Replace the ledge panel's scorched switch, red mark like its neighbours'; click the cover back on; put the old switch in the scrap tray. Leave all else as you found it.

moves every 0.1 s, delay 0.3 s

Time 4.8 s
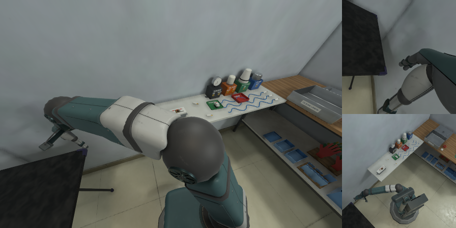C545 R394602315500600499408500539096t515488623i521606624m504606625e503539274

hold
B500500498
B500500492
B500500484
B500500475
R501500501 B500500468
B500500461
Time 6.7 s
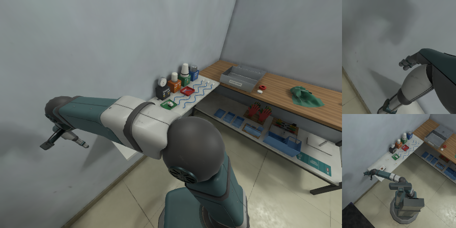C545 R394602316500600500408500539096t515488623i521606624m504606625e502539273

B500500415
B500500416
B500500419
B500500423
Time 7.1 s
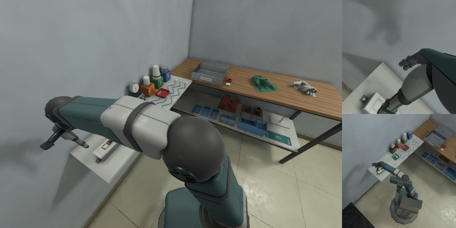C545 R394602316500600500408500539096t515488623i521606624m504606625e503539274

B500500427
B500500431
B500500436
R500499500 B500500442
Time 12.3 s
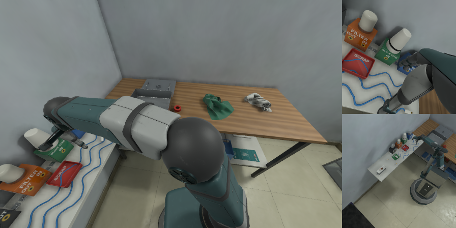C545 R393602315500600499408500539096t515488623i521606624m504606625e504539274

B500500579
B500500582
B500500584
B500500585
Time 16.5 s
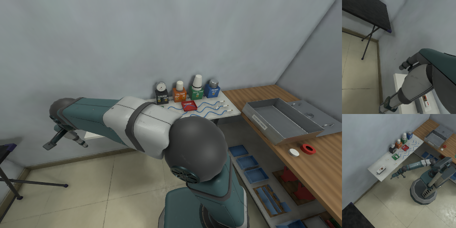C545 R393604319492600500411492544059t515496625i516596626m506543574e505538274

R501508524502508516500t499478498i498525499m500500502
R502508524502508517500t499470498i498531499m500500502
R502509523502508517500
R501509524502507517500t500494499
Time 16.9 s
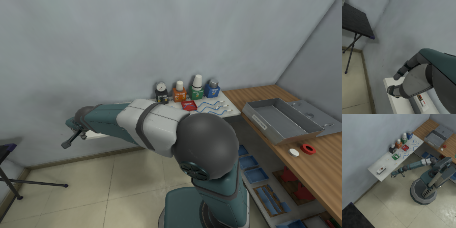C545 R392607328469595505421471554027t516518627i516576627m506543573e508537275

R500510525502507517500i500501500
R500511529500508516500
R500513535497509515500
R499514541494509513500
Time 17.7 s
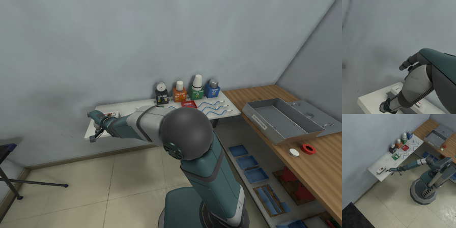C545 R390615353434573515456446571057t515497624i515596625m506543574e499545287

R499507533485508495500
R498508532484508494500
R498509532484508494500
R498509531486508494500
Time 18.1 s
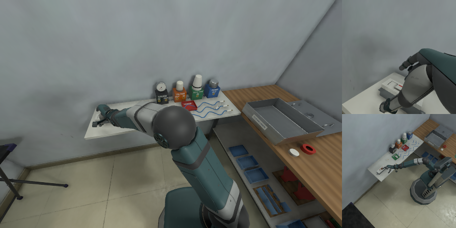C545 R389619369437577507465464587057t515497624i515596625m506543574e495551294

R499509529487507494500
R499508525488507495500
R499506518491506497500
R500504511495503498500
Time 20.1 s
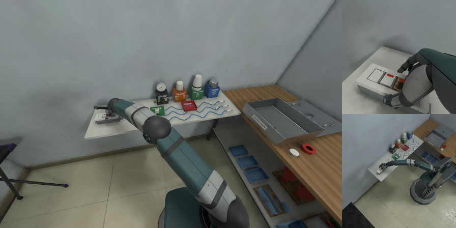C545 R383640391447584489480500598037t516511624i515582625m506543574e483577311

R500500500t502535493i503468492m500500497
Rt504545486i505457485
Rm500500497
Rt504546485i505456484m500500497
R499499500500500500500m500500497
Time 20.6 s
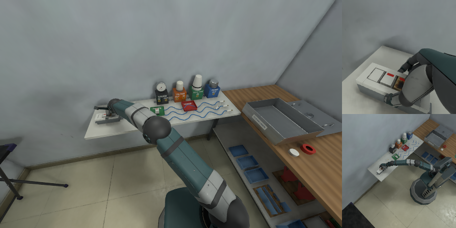C545 R383640391447584489480500598034t515513624i515579625m506543572e483577311

Rm500500497
hold
Rt504546484m500500497
hold
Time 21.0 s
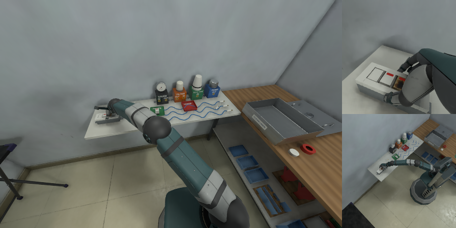C545 R383640391447584489480500598033t516513624i516579625m506543568e483577311

Rm500500497
R500498501
R500495501
R500491501m500501499
R500488500
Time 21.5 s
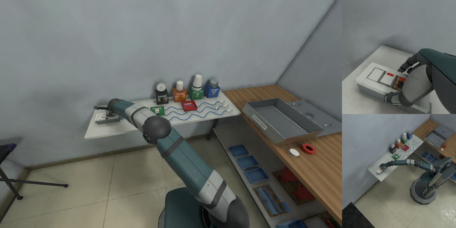C545 R383640391448584489480500598033t516514624i516579625m506544564e483577311

R500483500
R501480500
R500483500
R500482500
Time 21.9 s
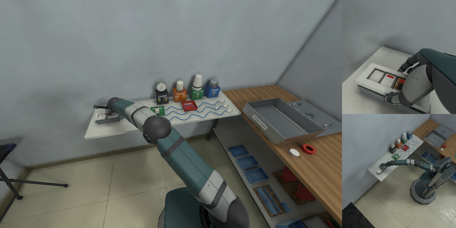C545 R383636391447584489480500598033t515514624i516579625m506544563e483576310

R500486499
R499494499
Rt506545484m500501500
hold
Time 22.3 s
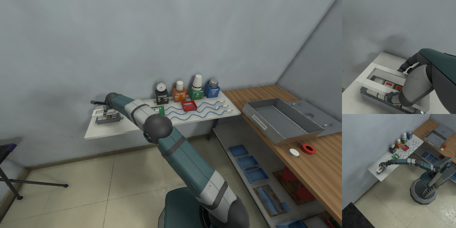C545 R383630391447584489480500598033t515514624i516579625m506544563e484574310

hold
R511500494t504539489i503461488
R524500487500501500500t503532492i502467491
R537498480500502500500t502528494i504472494
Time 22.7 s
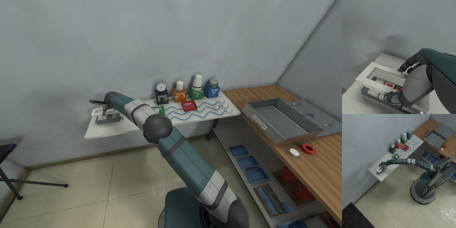C545 R383629391447584489480500598034t517514624i516579625m506545563e484574309

R545499476500502500500t500525495i504475495
R548502474500502499500t499523496i504477496
R547506474500502499500t499522496i503479496
R535520480t499521497i503480497
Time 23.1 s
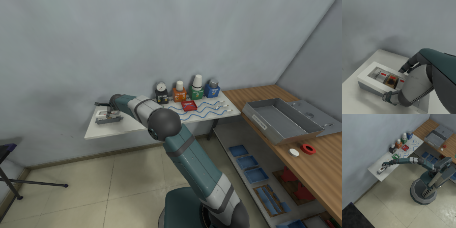C545 R394629385447584490481500598034t518513624i514579625m506545563e490563305

R522534488499501499500t499520497i502481497
R509540495t500519497
R503535498i501482497
R500525499
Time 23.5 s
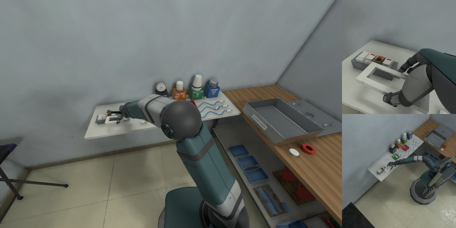C545 R412637375447584492484499599035t516512624i515579625m506545563e500549298

R500517500t501518498
R501508500
R501502500i502483498
hold
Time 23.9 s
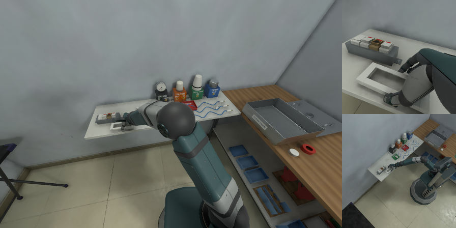C545 R413648375447584492484500599035t516513624i514580625m506545563e498553300

hold
Rt500509499i501491499
Rt499500500i499500500
Rt500498500i500502500
Rt500496500i500504500
Rt500492500i500510500m500499503
Rt499492500i500511500m500499506
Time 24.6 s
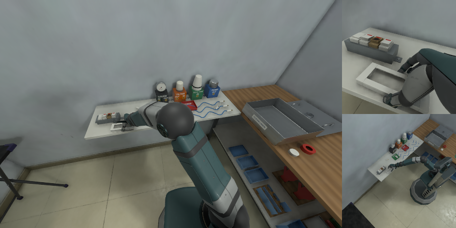C545 R413649375447584492484500599037t516510624i515580625m506545563e497554301

Ri500510500m500500506
Rt499499500m500500506
R500494500t500502500m500499505
R500483500t500502500m500499504
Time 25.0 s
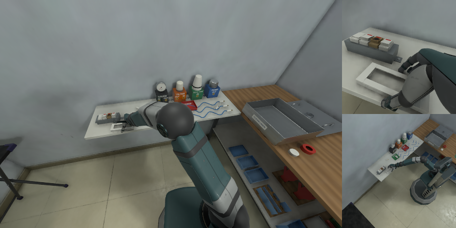C545 R413649375447585492484500599049t516503625i515590625m506544567e497554301

R499470500i500498500
R497461501i500497500
R488462508i500497500m500500501
R473470517500498500500i500498500
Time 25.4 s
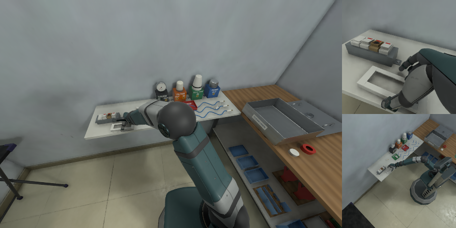C545 R413643375447584492484500599050t515503624i515593625m506544573e499551299

R462483524500497499500
R459490528501497499500
R465494525
R474497519500499500500
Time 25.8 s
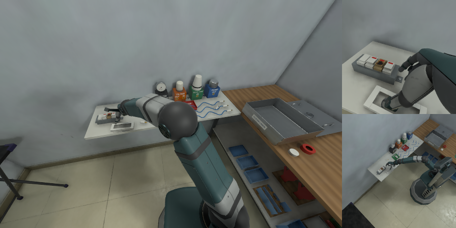C545 R403630381448585490482500598048t515503624i515590625m506544574e496554301

R484498512
hold
R499500501
hold
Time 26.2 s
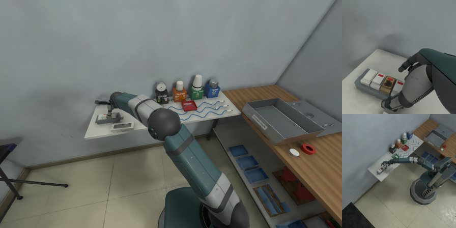C545 R392628389449586489480500598048t515504624i515590625m506544574e490564306

R500500500
hold
hold
R500499500
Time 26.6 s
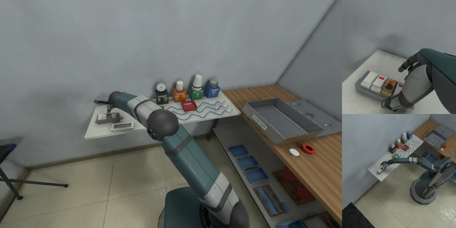C545 R391628389449585490480500598048t515504624i515590625m506544574e488566307

hold
R500499500
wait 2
R495509503t500504500i500495500
R491517505500499500500
R490522506t500504500i500495500
R493521504t500504500i500495500
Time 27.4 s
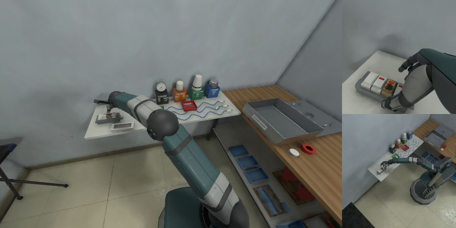C545 R391628389449585490480500598048t515504624i515590625m506544574e488566307

R496518502t500504500i500495500
R498514501t500504500i500495500
R500509500t500504500i500495500
Rt500504500i500495500
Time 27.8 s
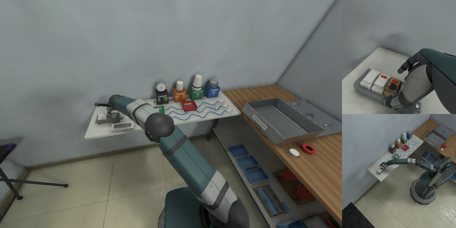C545 R387637391449586489480500598039t515509624i515582625m506544574e485574310

Rt500504500i500495500
Rt500504500i500495500
Rt500504500i500498500
Rt500499500
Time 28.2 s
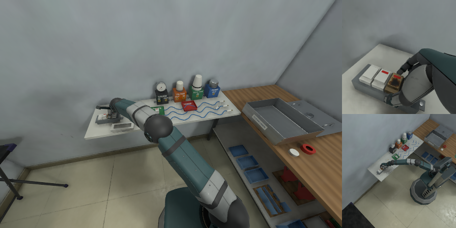C545 R387640392449585489480500598032t515513624i515576625m506544574e484575311

Rt501509499i501490498m500500499
Rt501519496i502480495m500500497
Rt502527494i503474493
Rt502525494m500500497
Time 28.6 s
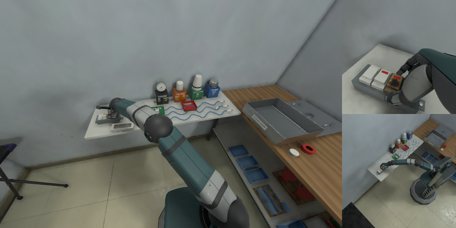C545 R387640392449585489480500598029t515515625i515575626m506544574e484575311

Rt502525494i503472492m500500497
R500499499m500500497
R500495499i504472492m500500497
R500489500
R501481500m500500497
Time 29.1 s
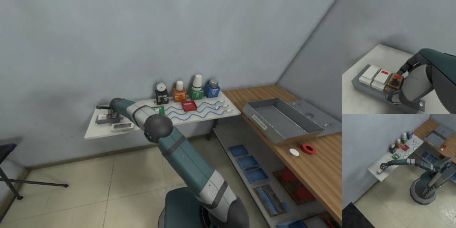C545 R387640392449585489480500598026t515518624i514574625m506544570e484575310

R501477500
R500476500m500500497
R501479500
R501487500
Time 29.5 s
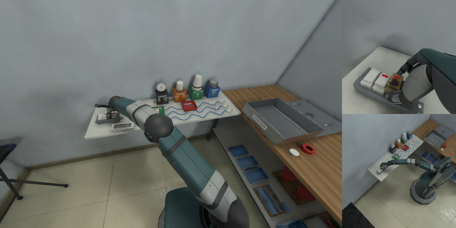C545 R387635392449585489480500598026t515518624i515573625m506544566e485573310

Rm500501499
hold
R500500500
hold
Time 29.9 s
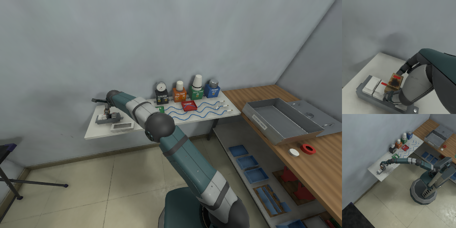C545 R387628392449585489480500598026t515518624i515573625m506544564e486571309

hold
hold
R500501500
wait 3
R511499501500501500500
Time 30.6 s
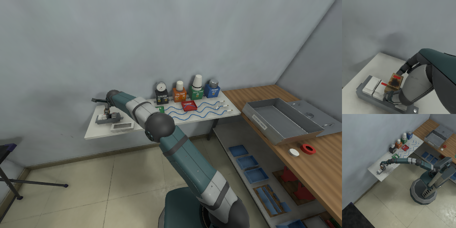C545 R387628392449585489480500598026t515518624i515573625m506545563e486572309

R522499502500502500500
R534499503500503500500
R543500504500505499500
R548500505500506499500
R549499505500506499500
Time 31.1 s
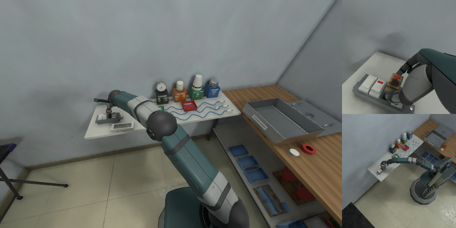C545 R391628392449585490481500598026t515518624i515573625m506545563e488568308

R548502505499506499500
R546507505499506499500
R534519504500504500500
R520530503500502500500
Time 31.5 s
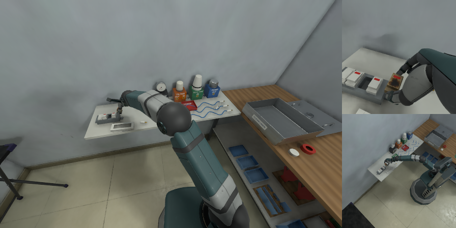C545 R412628394449586495490500599026t515518624i515573625m506545563e500554305

R508533502
R503527501
R501519500500500500500
R501513500
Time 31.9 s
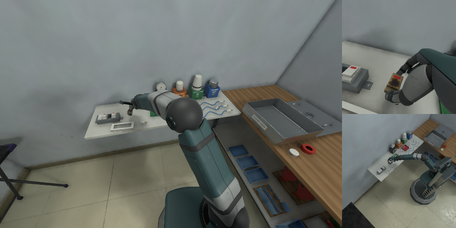C545 R425637396449586497495500600026t515518624i515573625m506545563e503554306

R500507500
hold
hold
Rt501519496i502479495
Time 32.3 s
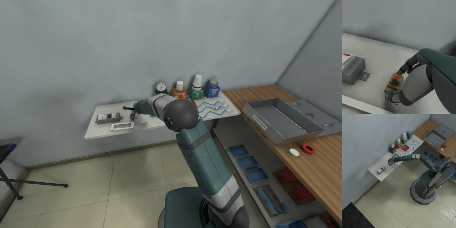C545 R425645396449586497495500600026t515518624i515573625m506545563e502556308

Rt500507499i500493499
Rt500499500i500501500
Rt500497500i500503500
Rt500495500i500505500
Rt500484500i500517500m500499505
Rt500487500i500515500m500500506
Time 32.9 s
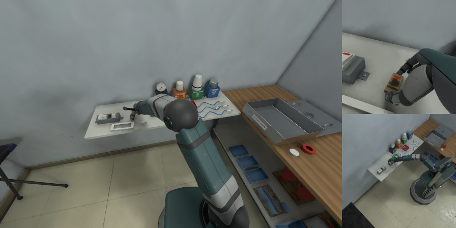C545 R425645396449586497495500600029t515516624i515575625m506545563e502556308

Rt500492500i500509500m500500506
Rt500499500m500500506
Rm500499505
R501498500
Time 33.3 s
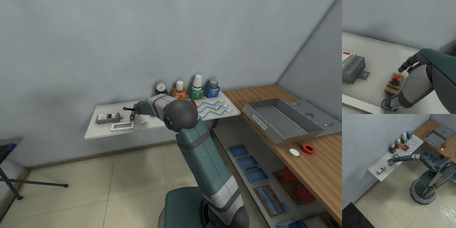C545 R425645396449586497495500600050t515502624i515591626m506544569e502556308

R501490500
R501480500
R504469501500500499500
R510466502500499498500
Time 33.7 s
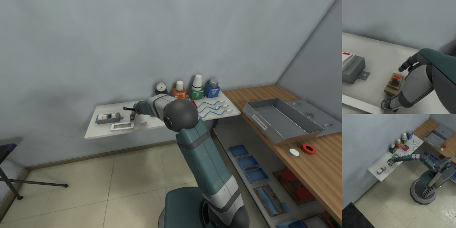C545 R425644396449586497495500600050t515503624i515591626m506543574e502555307

R525475506501499494500
R539488509502498491500
R547497510502497490500
R549499510502497489500
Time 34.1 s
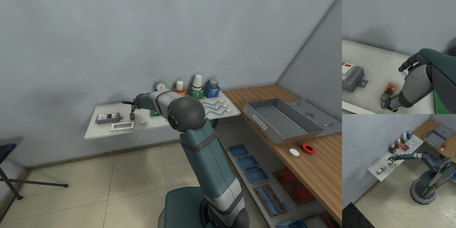C545 R430632397452588498495500600050t515503624i515591626m506543574e507550304

R548499511501497489500
R548500512501497489500
R546500511500497490500
R543499510500497491500
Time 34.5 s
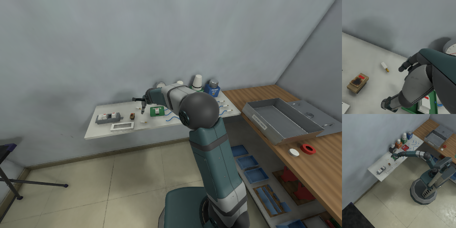C545 R450631401466594498490498599050t515503624i515591626m506543574e514547303

R534499508500498493500
R524500506500499495500
R513500503
hold
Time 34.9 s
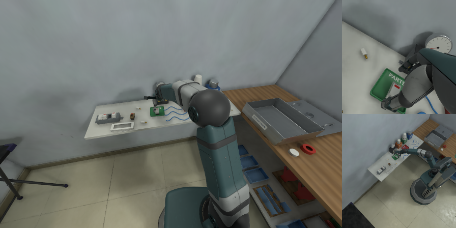C545 R468631405479598498486499599050t515503624i515591626m506543574e519545304

hold
hold
R497509502t500512500i500490500
R494519504500501501500
R494523504t500510500i500491500
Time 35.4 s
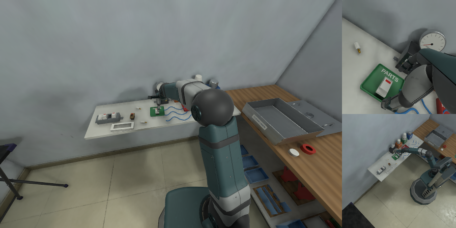C545 R471631406481598498486500599050t515503624i515591626m506543574e520545304

R496521503500501501500t500502500i500498500
R498518501t501510499i501490499m500500498
R499515501500501501500t500501500i500496500m500501500
R500509500500504503500t500512498i501486498m500500498
